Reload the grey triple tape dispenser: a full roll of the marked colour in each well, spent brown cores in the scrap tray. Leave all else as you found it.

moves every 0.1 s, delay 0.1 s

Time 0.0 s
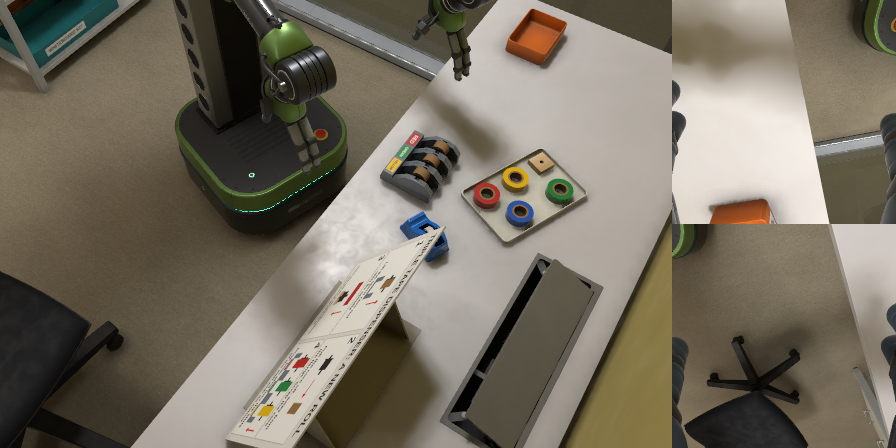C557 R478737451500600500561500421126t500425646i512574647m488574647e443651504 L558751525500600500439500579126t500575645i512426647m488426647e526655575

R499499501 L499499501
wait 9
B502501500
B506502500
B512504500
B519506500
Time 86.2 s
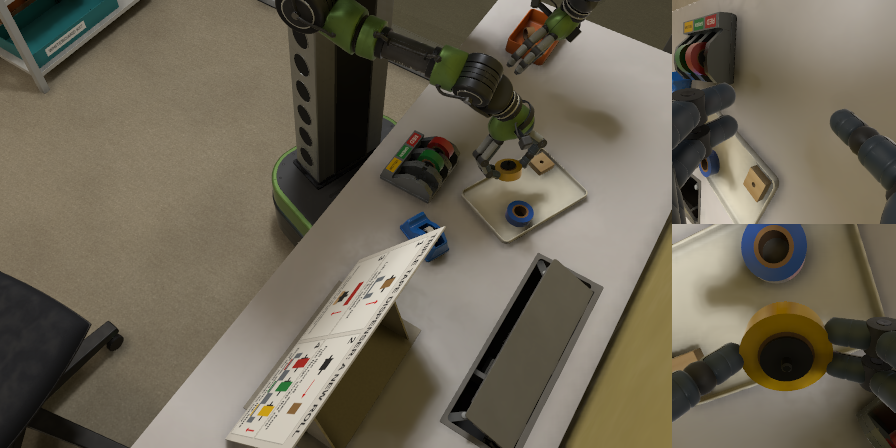C557 R588762452515593466404505471046t500468631i512532633m488531632e488695501 L600750514436568464539569561062t500540645i512461647m488461647e564693580

R453474503458487487500 L478490459484494517500
R454474512458485486500 L478489460485494517500
R455474521459484485500 L478488460486495516500
R460477531462485482500 L477488461487496515500
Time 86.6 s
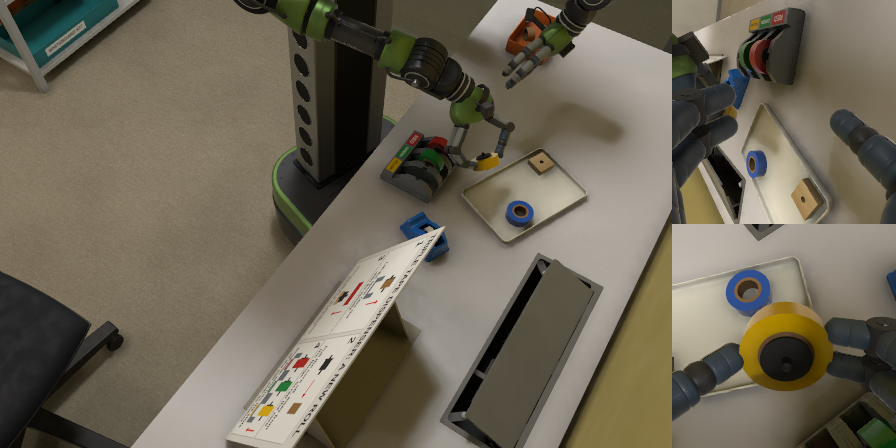C557 R574754453534567434410503456046t500468631i512532633m488531632e465691510 L594747501428548450521584550062t500540645i512461647m488461647e567694578

R468480539468487479500 L475488462488497514500
R486486544480490477500 L474489464489498513500
R503492545492493476500 L475490467491499511500
R512493539500496479500 L477494473493499508500
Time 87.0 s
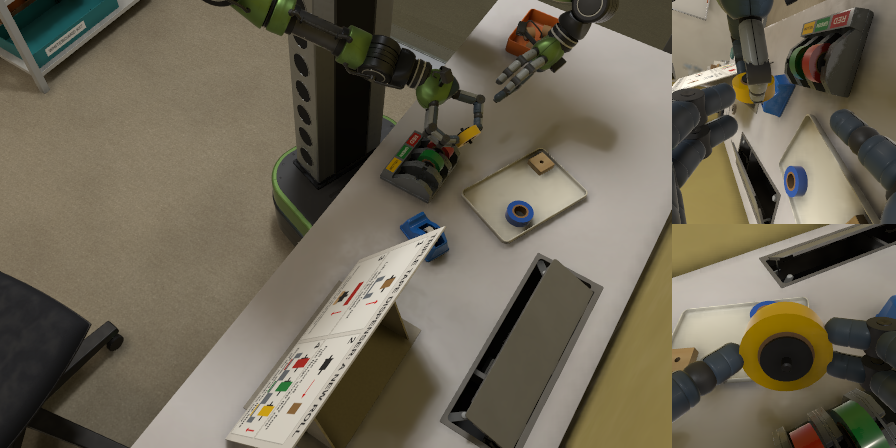C557 R567747464555535424418506443046t500468631i512532633m488531632e448685508 L586743489424530443507592539062t500540645i512461647m488461647e570694576

R513493531503498483500 L481497479
R509494520503499489500 L487499487498500503500
hold
hold
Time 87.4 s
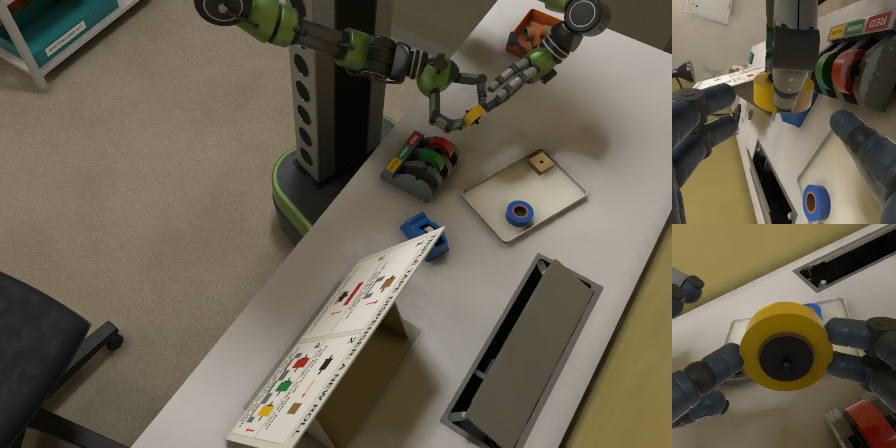C557 R570745473563526427422522441046t500468631i512532633m488531632e450686496 L581741482422523441502594535062t500540645i512461647m488461647e572695576

R500499503
hold
hold
hold
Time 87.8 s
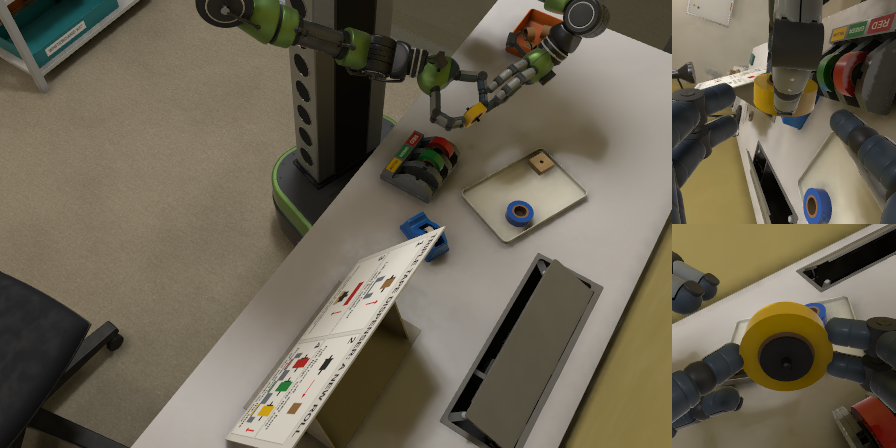C557 R571745474563526427422523441046t500468631i512532633m488531632e451686495 L580741482422523442501594535062t500540645i512461647m488461647e572695575

Rt500512495i500491497m500491497 L488504492500499500500
Rt500514495i500489497m500490497 L477508483500498499500
Rm500489497 L472510480
Rt500514494i500488496m500489496 L476508482
L485505489
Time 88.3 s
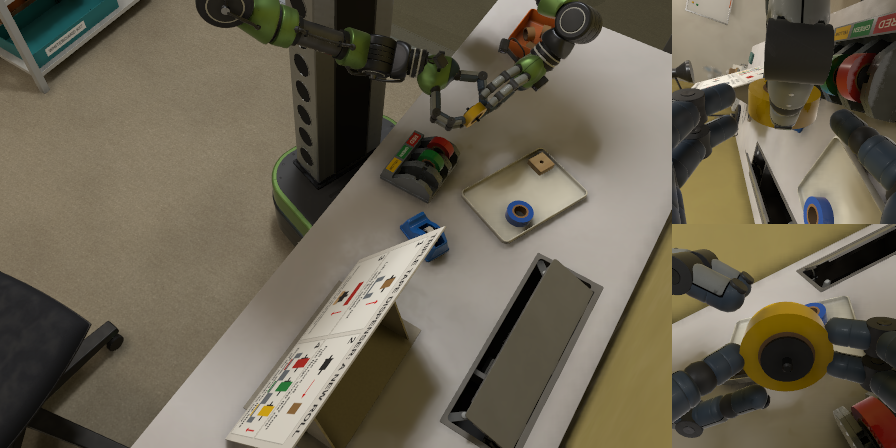C557 R571745474563526427422523441046t500469631i512532633m488531632e451686495 L575743478423523441502594535062t500540645i512461647m488461647e573695576

L492502494
hold
hold
hold
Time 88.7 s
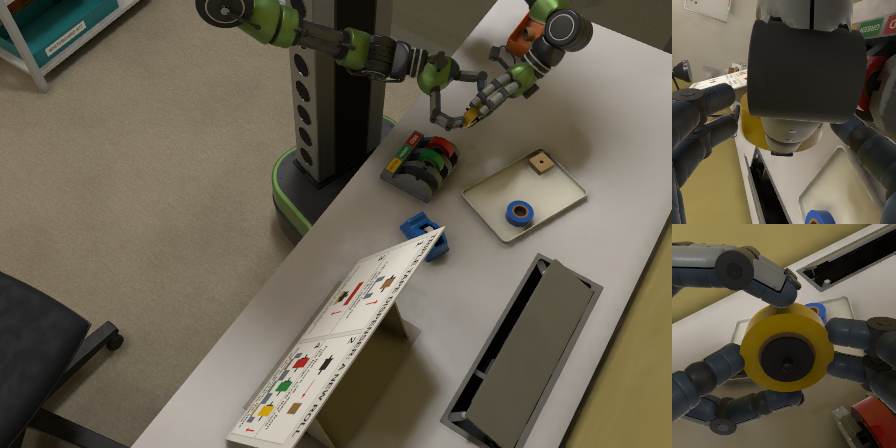C557 R571745474563526427422523441045t500469631i512532633m488531632e451686495 L572745475423524440502594535062t500540645i512461647m488461647e574695575

Lt500496500i500504500m500504500
Lt500493500i500507500m500506500
Li500505500m500505500
Lt500498500
Lt500499500m500505500
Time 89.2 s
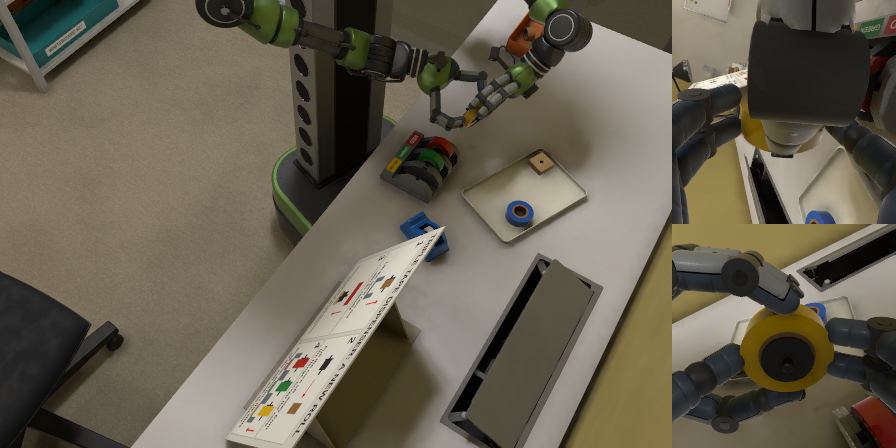C557 R571745474563526427422523441045t500469631i512532633m488532632e451686495 L571745475423524440502594535052t500535645i512465647m488466647e574695575

Lt500501500
Lt500499500i500502500m500501500
Lt500489498i500508499m500507499
Lt500480495i500515497m500513497
Lt500477493i500518495m500518495
hold
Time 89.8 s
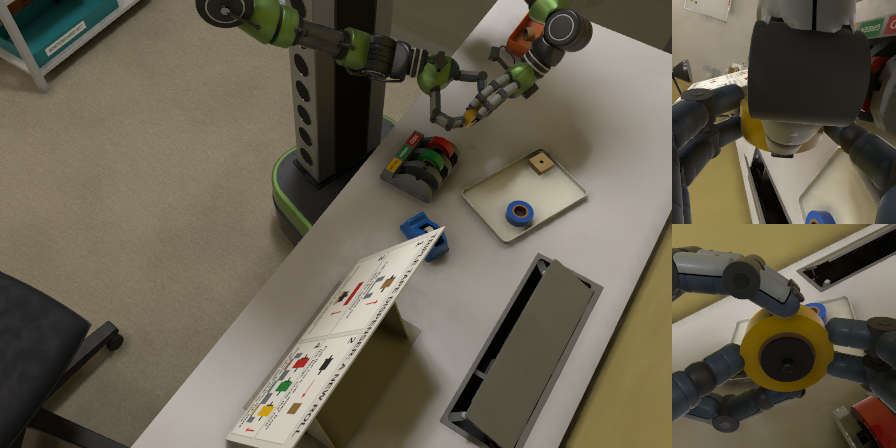C557 R571745474563526427422523441045t500469630i512532633m488531632e451686495 L572745475423523440502594535048t500532645i512466647m488468647e574695575

Lt500478494i500521495
Rt500510496i500491497m500491497 Li500523495m500506499
Rt500503499i500497499m500497499
Rt500499500i500500501m500501501 Lt500479494
Rt500498500i500502504m500502504
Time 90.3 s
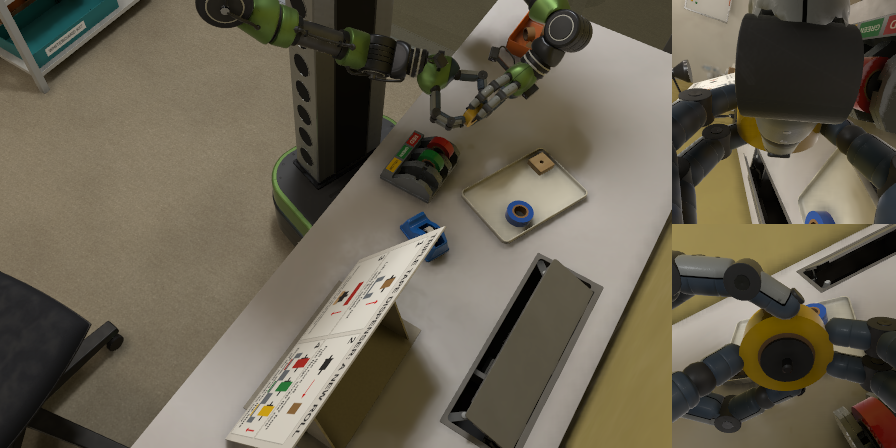C557 R571744474563526427422523441046t500468630i512532632m488531632e451686495 L572745475423523440502594535041t500530644i512466646m488477645e574695575

Rt500497502i500503506m500503506
Rt500497502i500502505m500503505 Lt500481494i500524494m500504499
R499499501i500501503m500500501 Lt500484495i500521495m500502500
R494497507500499500500t500497503i500500499m500500498 Lt500485496i500520496m500500501
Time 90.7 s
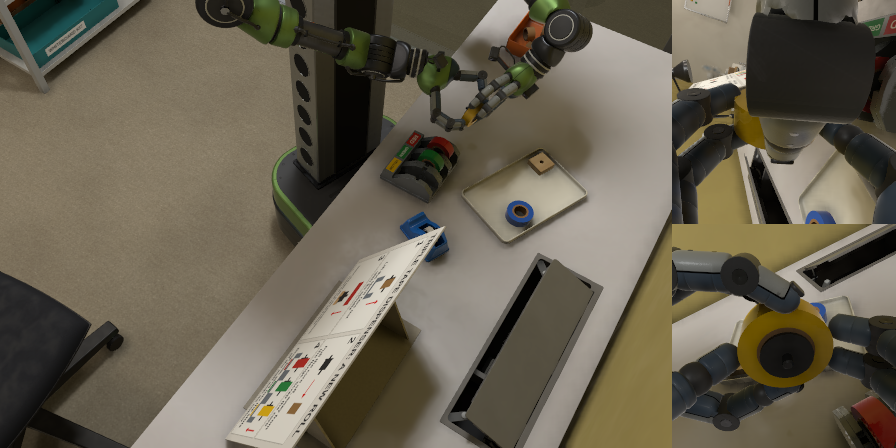C557 R571745474563526427422523441053t500465632i512535638m488535638e451686495 L571745475423523440502594535040t500528644i512464647m488478644e574695575

R489496512t500498503i500500497 Lt500486496i500521495
R489496512t500499502m500501499 Li500524494
Lt500487497i500522495
Rm500501500 Lt500488497i500520496m500499500
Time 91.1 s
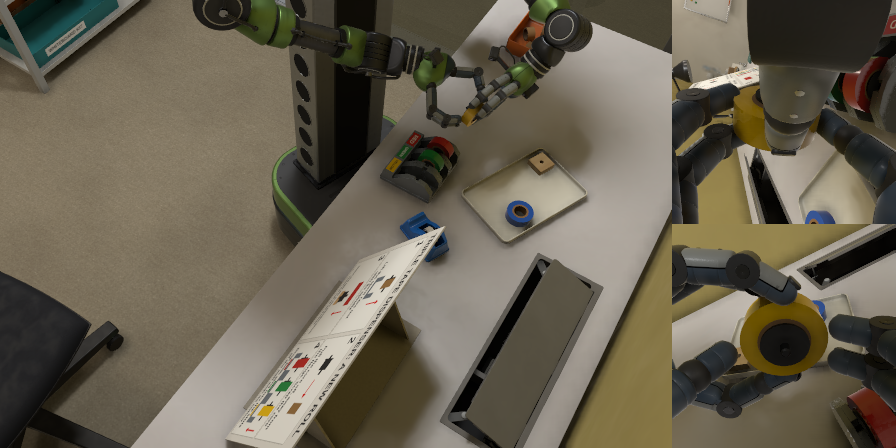C557 R568744477564526427423523441056t500462635i512535636m488535636e449685491 L571745475423524440502594535040t500528644i512464647m488478645e574695575

Rt500505495i500496495m500497495 Li500519496
Rt500513495i500488495m500489495 Lt500489497i500520495
Rm500489496 Li500522495
Rt500510498i500490498m500490498
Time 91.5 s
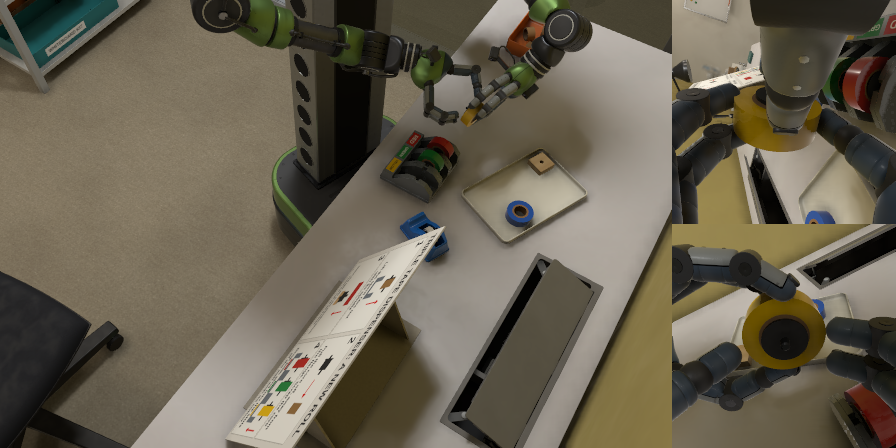C557 R568744477564526427423523441042t500470631i512529632m488529632e449685490 L572745475423524440502594535040t500528644i512464647m488477645e574695575

Rt500511499i500488499m500488499
Rt500507500i500494500m500493500 Lt500488497i500523494
Rt500505498i500497499m500497499
Rt500503500i500497500m500497500
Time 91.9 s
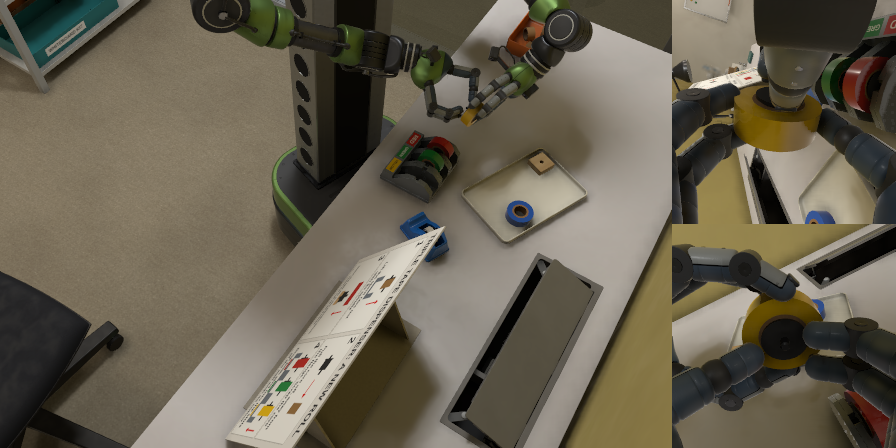C557 R568744477564526427423523441021t500481630i512518630m488518631e449685490 L571745475423524440502594535040t500528644i512464647m488478645e574695575

Rt500505500i500495500m500495500
Rt500504501
Rt500502499i500499499m500498499
Rt500507496i500494498m500494497
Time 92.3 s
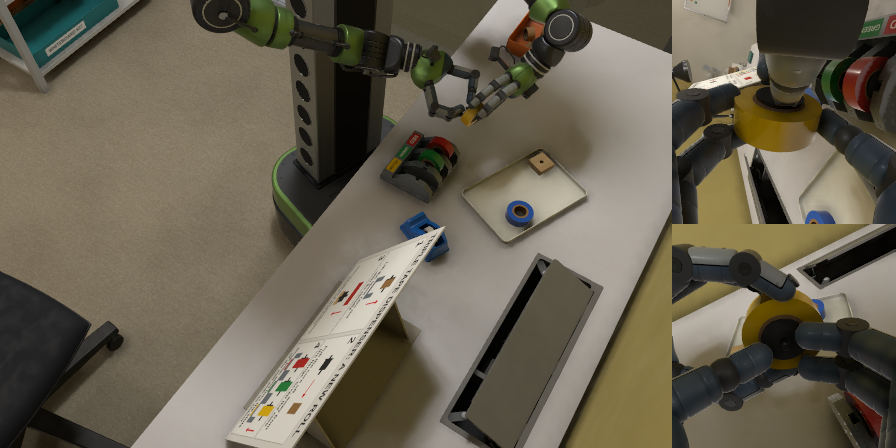C557 R568744477564526427423523441012t500485629i512514630m488514631e449685490 L572745475423524440502594535040t500528644i512464647m488478645e574695575

Rt500503498i500498499m500498499
Rt500506497i500495498m500495498
R500500500t500497503i500501502m500501502
hold
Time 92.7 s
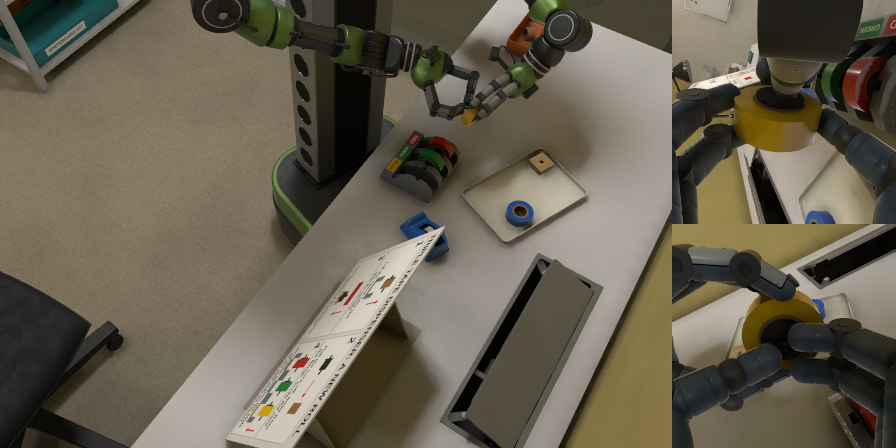C557 R568744477564526427423523441003t500491627i512510629m488510629e449685490 L571745475423524440502594535040t500528644i512464647m488478645e574695575

Rt500496503i500502502
hold
Rm500501500
R500500500t500499500
R501500499
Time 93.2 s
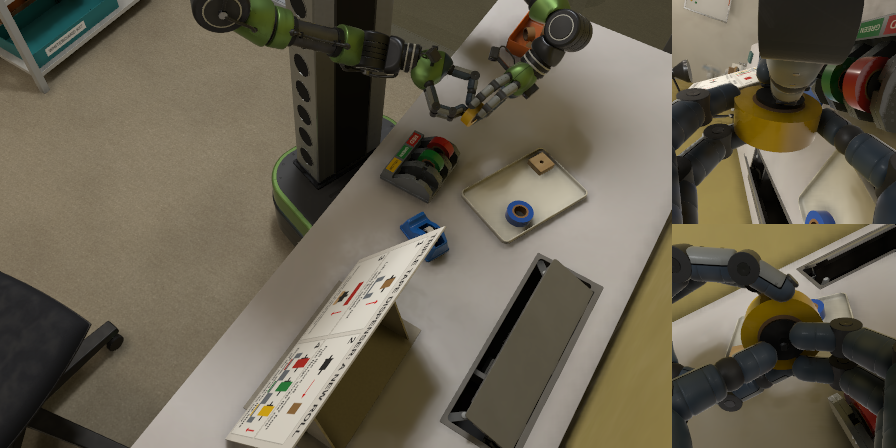C557 R568744477564526427423523441008t500487629i512512631m488512631e449685490 L572745475423524440502594535040t500528644i512464647m488478645e574695575

R502500498
R504501496
R506502494
R507502493t500499501
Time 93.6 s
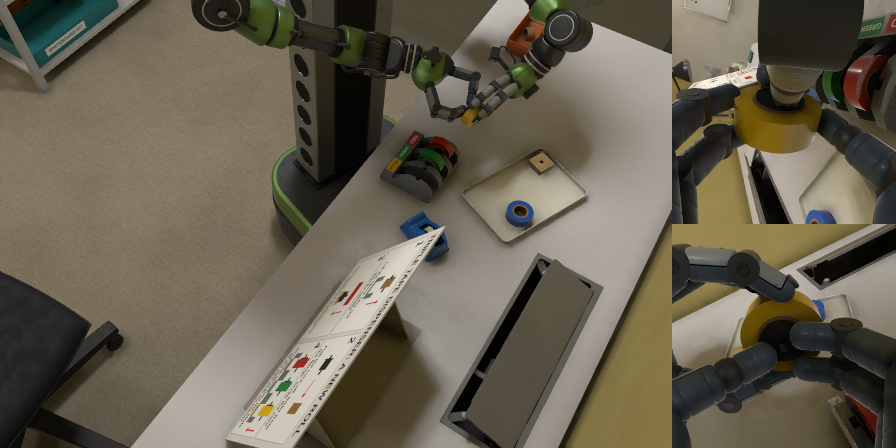C557 R568744476564526427423523441008t500487628i512512631m488512631e449685491 L572745474424524440502594535040t500528644i512464647m488478645e574695575

R506502494500500500500
hold
Rt500498503i500501501
Rt500497504
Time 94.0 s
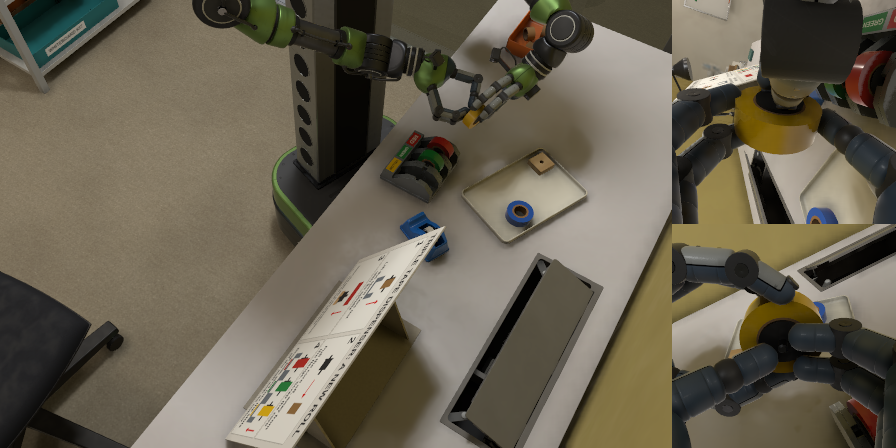C557 R569744475564526428423523440007t500488627i512511629m488512631e449686494 L572745474424524440502594535040t500528644i512464647m488478645e574695575

R503501498i500502502 Li500522495m500498501
hold
Rt500496504i500503502 Lt500488497i500521495
R502500499t500491504i500508502m500505500 Lt500489497i500517496
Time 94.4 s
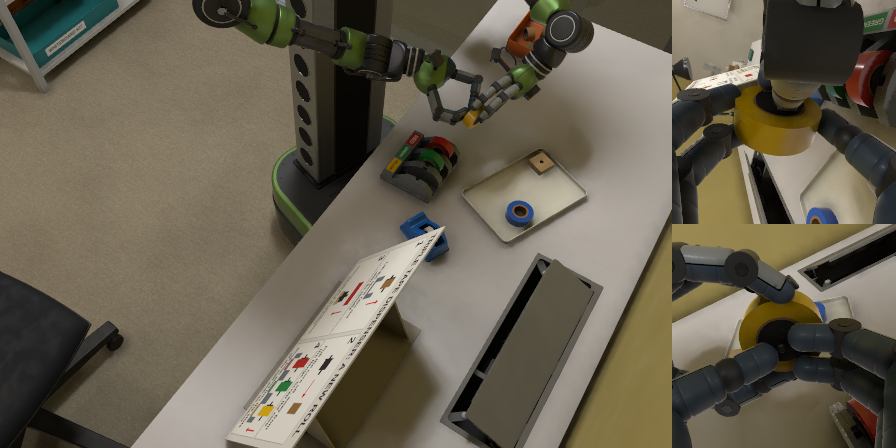C557 R569744475564525428423523440007t500488628i512511629m488512631e450686494 L572745474424524440502594535041t500528644i512464647m488477646e574695575

R499499502t500480504i500519502m500513500 Lt500490498i500516496m500498500
R496498506t500476503i500523502m500514500 L496499505499502500500m500497500
R494496509t500477502i500521501 L492500500499508496500t500491498
R492495512500500499500 L488500493498516492500i500518497m500498501
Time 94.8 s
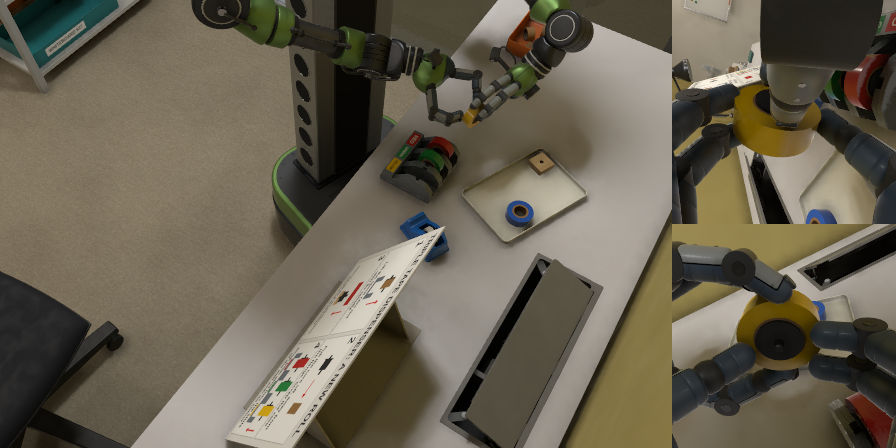C557 R568744476564526428423523440044t500467631i512530631m488525631e449685492 L571745474423524441503594534041t500528644i512464646m488476646e574695575

R493496515501499497500t500501499i500504500 L483498484497525487500t500492499
R498498519503497493500t500508499i500495500 L478496478496532484500
R505500523504495488500t500509499i500492500 L474495473496537481500i500518496
R510502528505494484500 L470495470497539479500
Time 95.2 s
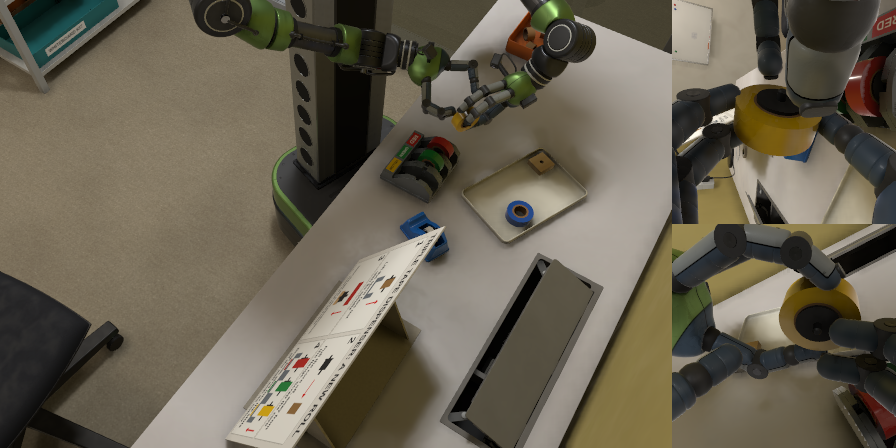C557 R567743480566524429425527440045t500468630i512533631m488527631e449685487 L566744470414533461522593528041t500529645i512464646m488476646e578695568

R514504531505493481500i500496500 L467498468497540477500t500492498i500514497m500496500
R515505533505492479500 L465501468497541476500t500493498
R515506533505492479500 L465506470496541476500i500513498m500495501
R515505532505492480500 L467509473495541476500i500518496m500496501
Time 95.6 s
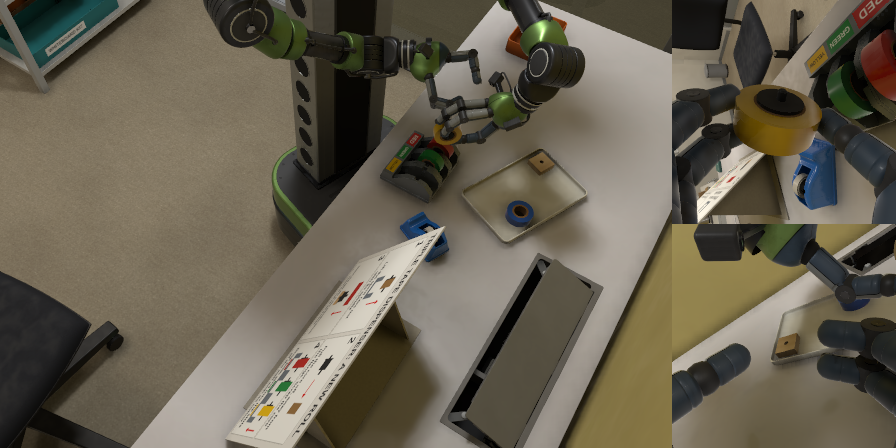C557 R571744489575514435437544437039t500471630i512528631m488527631e458688484 L556745461415553497552585509042t500529645i512464646m488476646e581693549

R512504529505492483500 L471512477494539478500t500492498m500498501
R510502524504493487500 L477514482494537480500
R506500516 L483516487495531483500
R503500509 L489516491495524487500
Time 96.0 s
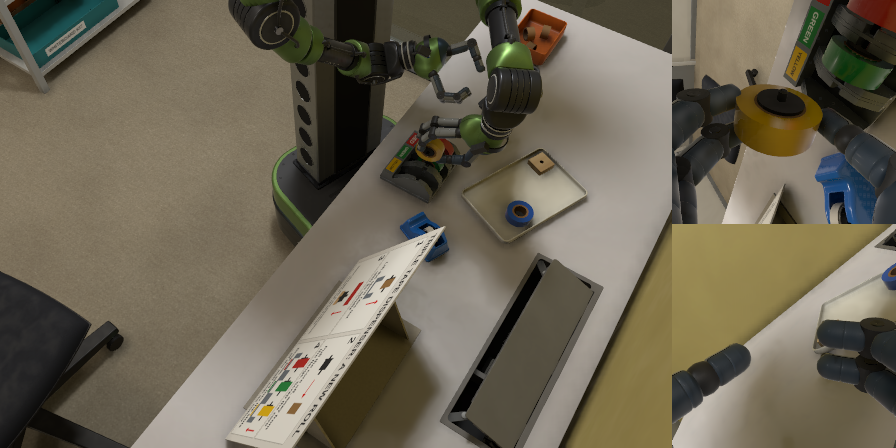C557 R575745498581503442451558435039t500471630i512527631m488527631e469692487 L548750454435571526568570479042t500529645i512465646m488475646e577688531

R501499505500499498500 L494512495497516491500
hold
L499502500499503498500
R501500501500500500500
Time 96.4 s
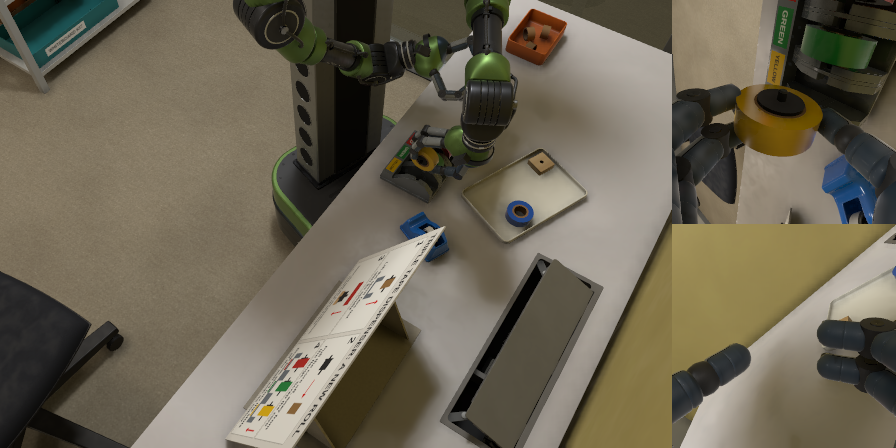C557 R575745499582501443454559434039t500471630i512527631m488527631e471692488 L546753452447578534570563465042t500529645i512465646m488475646e573684524

hold
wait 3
L501499502
R500500502
hold
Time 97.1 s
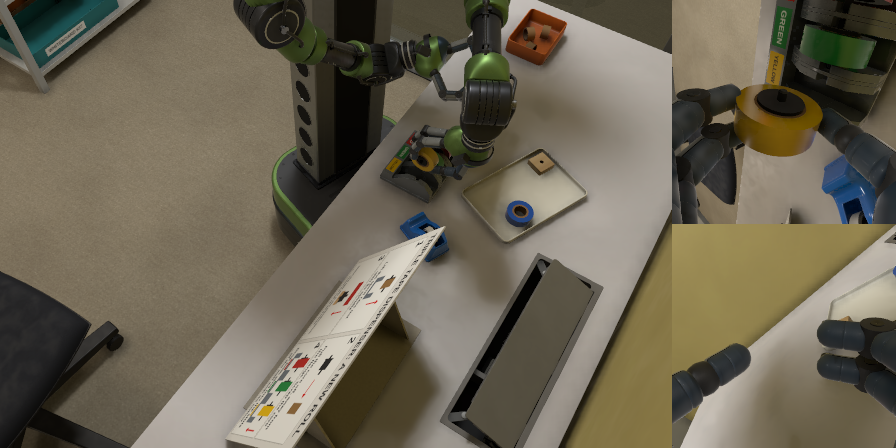C557 R576745499582502443453560434039t500471630i512527631m488527631e471692488 L546754453447578534570562465042t500529645i512465646m488475646e573684525

hold
R500500501
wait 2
L500512501499498500500
L499523501499497500500
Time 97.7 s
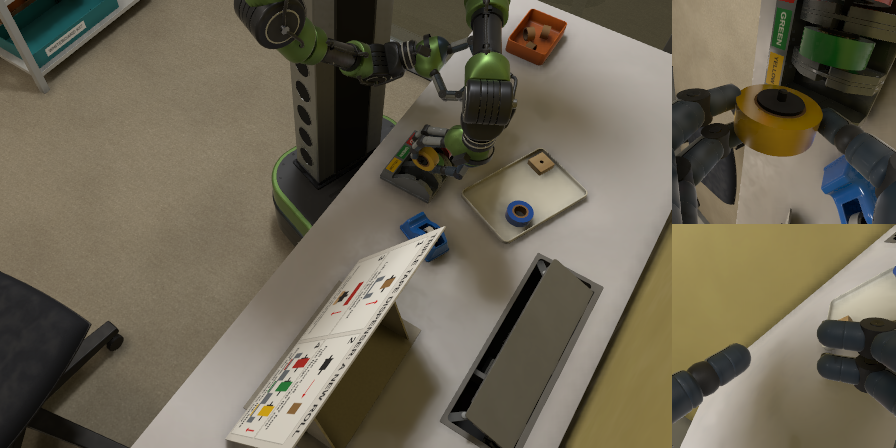C557 R576745499582502443453559434039t500471630i512527631m488527631e471692488 L547754453447578534570562465042t500529645i512465646m488475646e573685525

L499530502499497501500
L499529501
L500524501
L500519501499499500500
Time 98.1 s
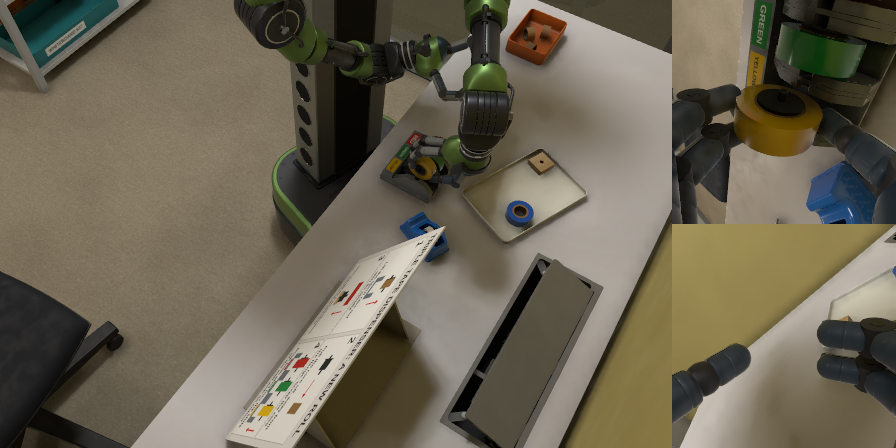C557 R576745499582502443453559434039t500471630i512527631m488527631e471692488 L546762453446578532570563466042t500529645i512465646m488475646e573684524

L500515501
L500512501
hold
L500504502
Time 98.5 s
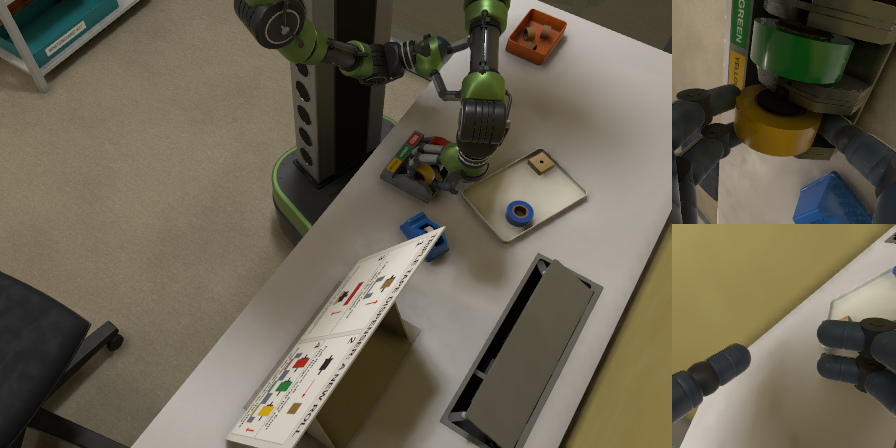C557 R575745499582502443453559434039t500471630i512527631m488527631e471692488 L546767453446578531570563466042t500529645i512465646m488475646e573683522

hold
hold
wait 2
L499499501t500496499i500509499m500499500
L499498501t500499500i500501500m500499500
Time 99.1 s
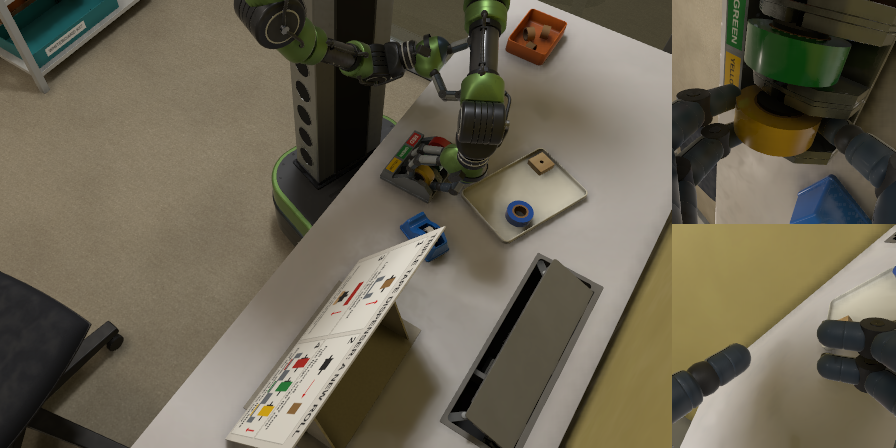C557 R576745499582502443453559434039t500471630i512527631m488527631e471692488 L546768453446578531570563466042t500529645i512465646m488475646e573683522

L498497502t500501500i500498500m500498500
L498497502t500503500i500497500m500496500
Lt500504500i500496500m500495500
L500497501t500507500i500494500m500489500
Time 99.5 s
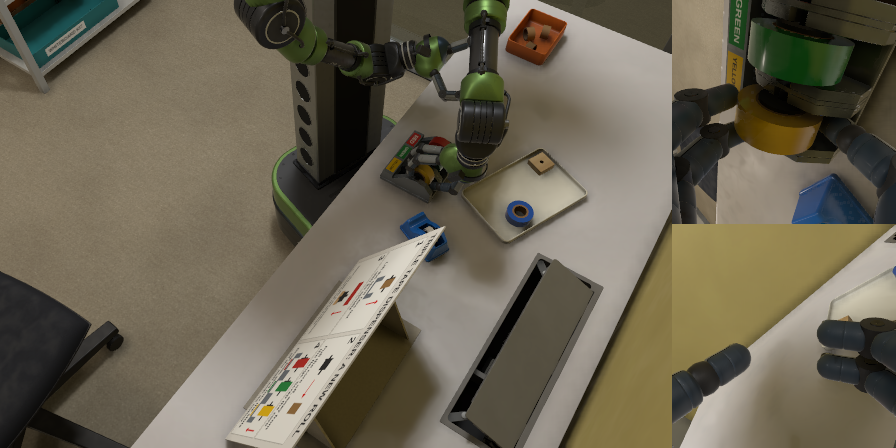C557 R576745499582502443453559434039t500471630i512527631m488527631e471692488 L546767453446578531570562466046t500531645i512463646m488474646e573683522

L504491498t500508500i500497500m500490500
L509483496t500507500i500501500
L511472495i500503500
L510464496t500500501i500503500
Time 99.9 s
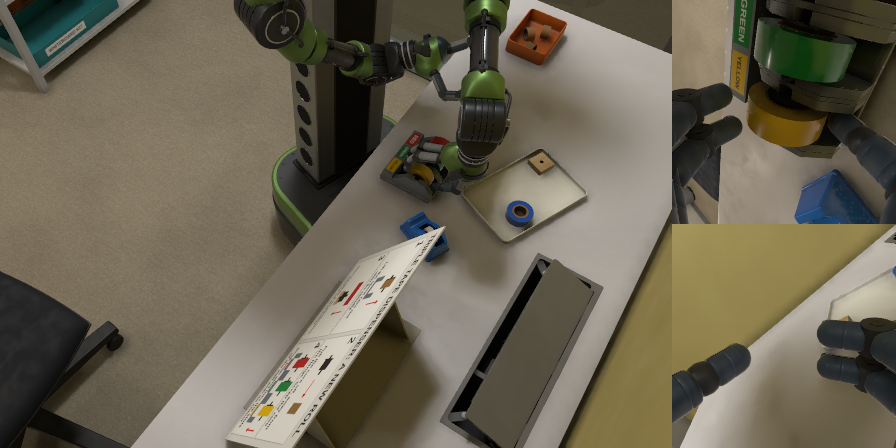C557 R575745499582502443453559434039t500471630i512527631m488527631e471692488 L547765452446578531570562466061t500539645i512459646m488464646e573683522

L511463502
L512465509
L517467518t500499500
L521466525
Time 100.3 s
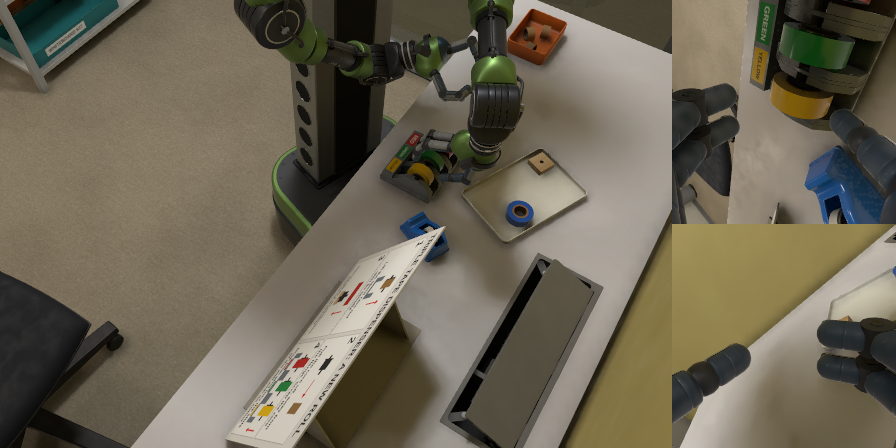C557 R575745499582502443453559434039t500471630i512527631m488527631e471692488 L551754453446578531571562466061t500540646i512461646m488463646e575686528

L524465530
L523466531
L520470528
L515476523
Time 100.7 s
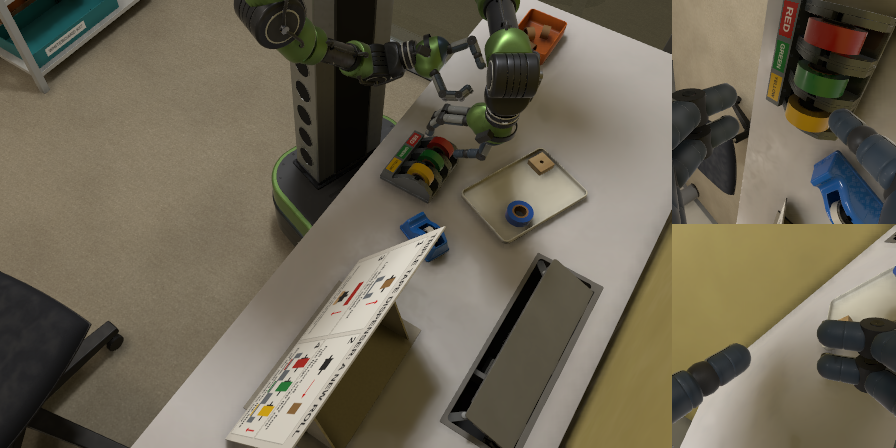C557 R576745499582502443453559434039t500471630i512527631m488527631e471692488 L557745460446578530571562466060t500539646i512461646m488463646e577689535

L509484515
hold
hold
L500499502
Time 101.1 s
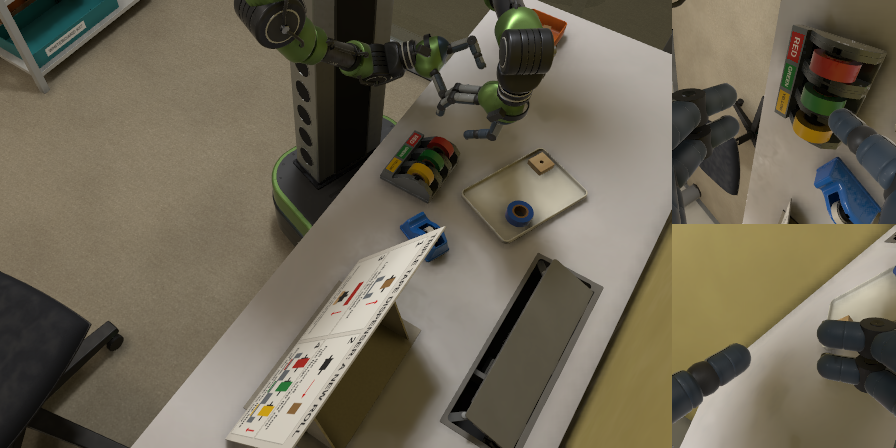C557 R576745499582502443453559434039t500471630i512527631m488527631e471692488 L560738465446578531571562466060t500539646i512461646m488463646e578691540

hold
hold
hold
hold
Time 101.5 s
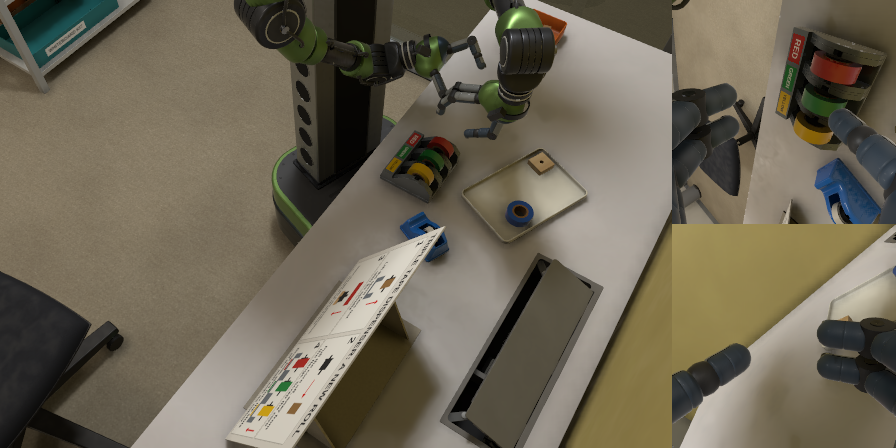C557 R576745499582502443453559434039t500471630i512527631m488527631e471692488 L560738466446578531570563466060t500539646i512461646m488463646e578691540

hold
hold
hold
hold
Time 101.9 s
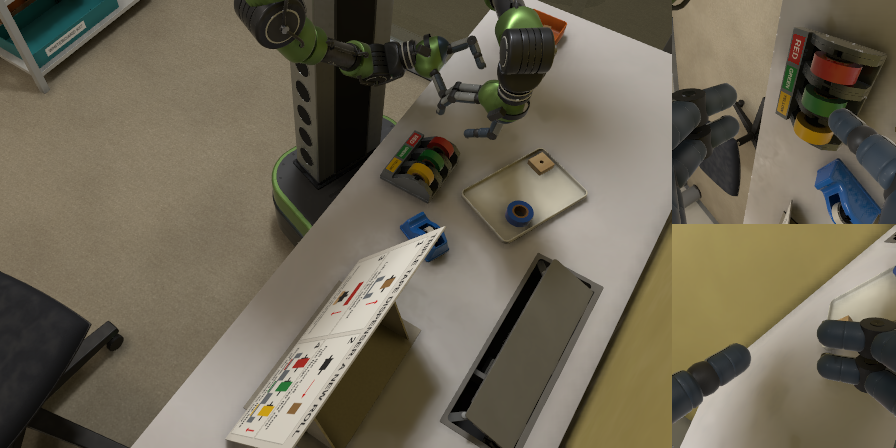C557 R576745499582502443453559434039t500471630i512527631m488527631e471692488 L560738466446578531570563466060t500539646i512461646m488463646e578691540

done
